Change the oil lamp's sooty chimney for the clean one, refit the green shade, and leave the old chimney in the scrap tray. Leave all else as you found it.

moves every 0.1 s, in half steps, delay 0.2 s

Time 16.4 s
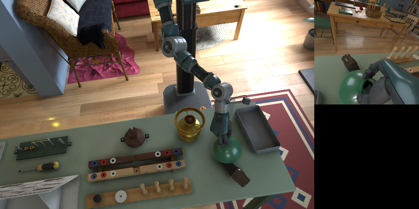C554 R564735371533594488454505412039t517516625i524566624m506576624r490543556l478542551e513679466

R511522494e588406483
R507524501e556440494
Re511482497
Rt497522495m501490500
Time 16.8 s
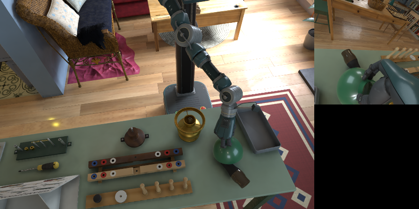C554 R565736369524597501453512413037t517516625i523563624m505573623r490543556l478542551e530660460

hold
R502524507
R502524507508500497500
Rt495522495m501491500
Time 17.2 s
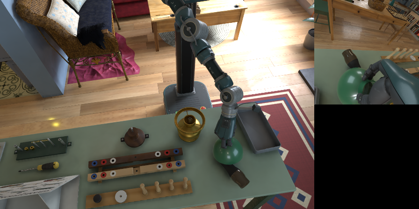C554 R566736369524597501453512412036t517516624i523562623m506573622r490543556l478542551e534656460

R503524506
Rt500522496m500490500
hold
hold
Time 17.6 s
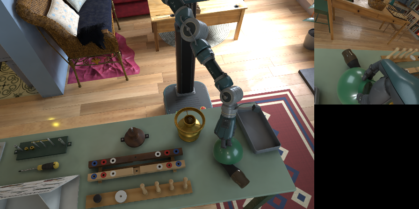C554 R566736369524597501453513413036t517517624i523562623m506573622r490543556l478542551e533656460

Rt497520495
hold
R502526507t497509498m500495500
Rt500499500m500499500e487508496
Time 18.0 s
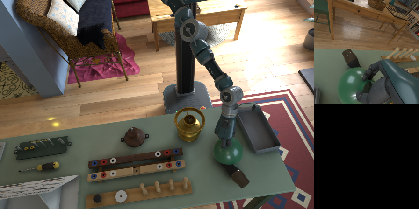C554 R566736369524597501453513412033t520520624i523562623m506573622r490543556l478542551e533657460

Ri500501500m500501500
Rt500499500i500503500m500502501
Rt499499500i500504501m500504502
Rt499498500i500505501m500505502
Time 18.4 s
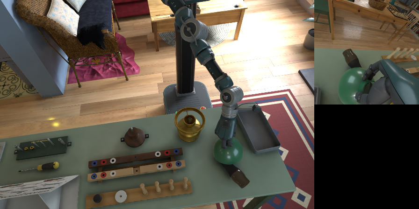C554 R566736369525597502454513412035t521517624i523561623m506572621r490543556l478542551e534657460

Rt496493500i500519503m500514504r500498504l501498502
R497522506t494486499i501531502m500523504l501498503
Rt494485499i500537500m500529503r500498507l500498505
Rt497491500i500529498m501530503l500499504
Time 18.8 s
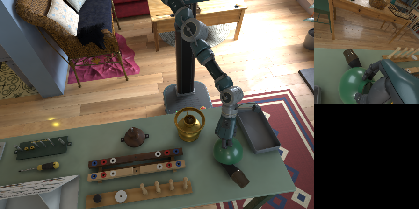C554 R566736369525597502454514412040t521514624i523564623m506574621r490543557l478541552e534657460

Rt499498500i500505500m500529501r500500504
Ri500493501m499515500r500500502l501500502
R504506498500500497500i500490502m499505501r500500502e462522495
R503504503497502497500i499491501m500488502r500500502l501500502e440546494
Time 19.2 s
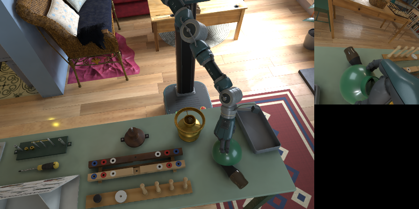C554 R565738370525597503454515413089t515501624i523602624m507608624r490541563l478539557e533658461

R495504509490502496500m500482502l500500502e397582501
R492504517483502492500i500496501m500483501e377592510
R491508522474500487500t500502501m500501500
R495508520469500483500t500512500i500495500m500502500r500500499l500500499
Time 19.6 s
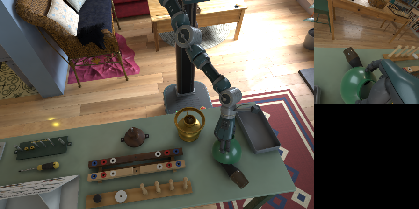C554 R566738369527596500453513413079t515502624i524591625m506602625r490541566l479539559e524665461

R495508520467500483500t500508501i500498500m500502500r500500497l501500497
R495508520467500483500t500497500i500503500m500492500r500499500l501500500
R494510519468500485500t500492500i500505500
R497508516471500484500r500500502
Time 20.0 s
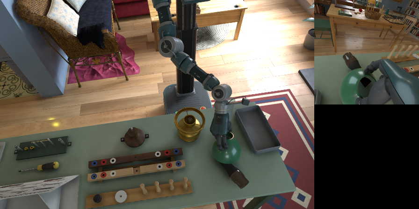C554 R563739372535591480453499412069t515509624i524588626m506600626r490541565l478539558e506681466

R498506514477500487500i500501500l500500501
R499506510482500490500
R500504506488500495500
hold
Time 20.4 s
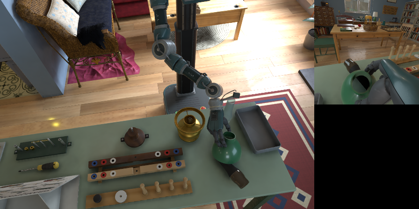C554 R562739374544581462451486414076t515502625i524592626m506593626r490540566l479539559e499689473

hold
hold
hold
hold
R499504501
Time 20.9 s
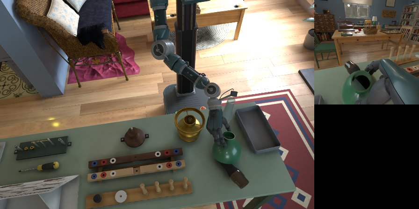C554 R562739375546578458451483415075t515502625i524592626m506592626r490540566l479539560e498691475

hold
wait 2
R504500501499502501500t500502500i500499500m500498500
R508498500494502503500i500501500m500499500
R513496498490502505500t500509500i500497500m500496499r500500498l500500499
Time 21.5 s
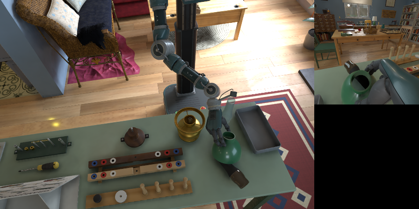C554 R562740374546578458451483415075t515502625i524592626m506592626r490540566l479539560e497691475

R514496496488504508500t500504500m500496500r500499500l501500500e500498497
R513496498489504506500t500504500m500495500r500500501l501500500
R511496499490502505500t500503500i500497500m500495500r500500501
Ri500497500m500495500
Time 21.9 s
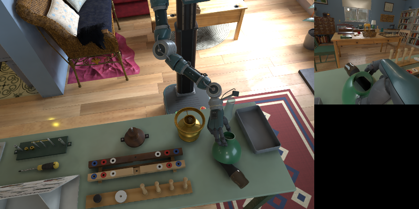C554 R563739374542577453450476417066t515508625i524590626m506589625r490540565l479539559e500691475

Rt500503500i500497500m500495500
Rt500504500i500497500m500495500
Ri500497500m500495500
Rt500504500i500496500m500499500
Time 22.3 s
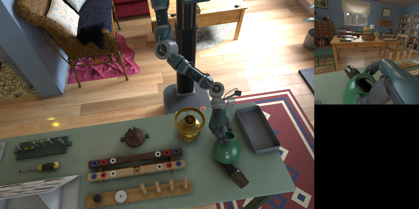C554 R564738373540576449450472418058t515511625i524586626m506582625r490540566l479539560e502691475

Rt500499500i500496500
Ri500496500
Ri500496500
Ri500495500
Ri500494500
Rt500507499i500497499m500497499r500500499
Rt501515498i499494498m500493498r500500497l500500498
Rt501523496i499490498m500489497l500500497
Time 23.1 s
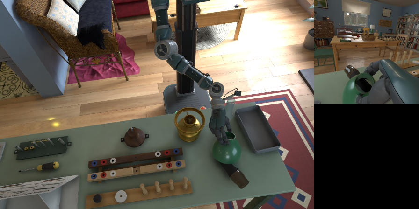C554 R564738373540576449450472418053t515511625i524578626m506581625r490540566l479539560e502690475

Rt501521497i499489499m500490498r500500497
Rt502521496i499487498m500489498r500500497l501500497
Rr500500497
Rm499489498r500500497l501501498
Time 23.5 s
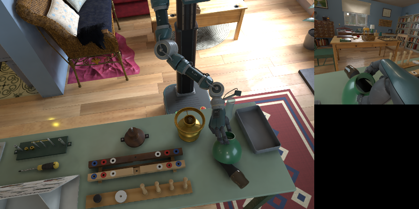C554 R564738373540576449450472418049t515515624i524578625m507579624r490540563l479539557e502691475

R503500500r500500497l500500498
R501498501
R501490501r500501497l500500498
R501476501
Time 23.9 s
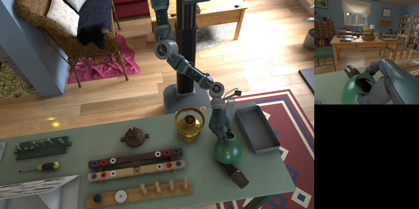C554 R564738373540576449450472418048t515514624i524578625m506578625r490540559l479539554e502690475

R503460500503500500500
R500446497506500500500t502522496m500491498r499501499l500501499
R497426492513502501500
R494406483521502500500e466460461
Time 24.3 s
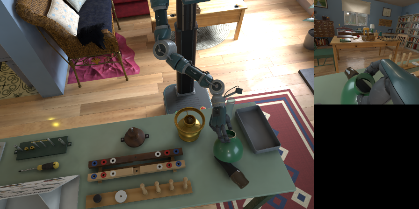C554 R564732373540577450450473418048t515514624i524578625m506578625r490541557l479540552e500690474

R490390478528500501500r500502499l500501499e468444449
R486386479533500500500e472438448
R474396493530498500500
R454418509524498500500
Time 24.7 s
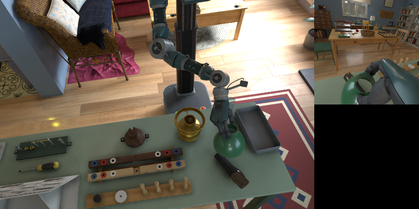C554 R562714370540584463449487415048t515514624i524578625m506578625r490542556l478541551e497683467

R429450528516498501500
R410476543
R401496553503498500500e377518540
R399502557500496500500
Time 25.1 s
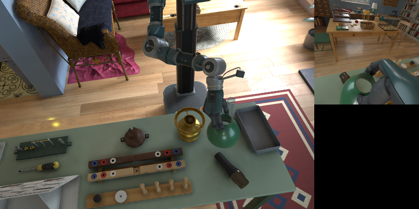C554 R551699373540588477450500413048t515514624i524578625m506578625r490543556l478541551e490676462

R399502557500496500500
R401504559
R401502556501498501500
R401504556501496501500e380482572
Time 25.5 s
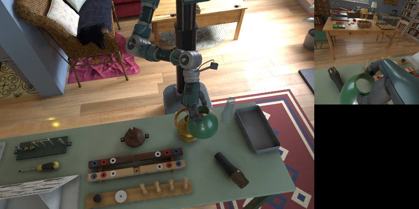C554 R530699384541588478452500412048t515514624i524578625m506578625r490543556l478541551e469680471

R399502557500496500500e379470577
R399502557e382462585
R399502557500498500500e390452589
R399502557500496500500e393436592
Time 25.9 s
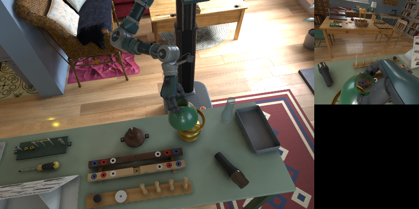C554 R509700396541589478454500411048t515514624i524578625m506578625r490543556l478541551e448678483

R408502554e401426588
R420504546
R445512534501498501500
R473522518
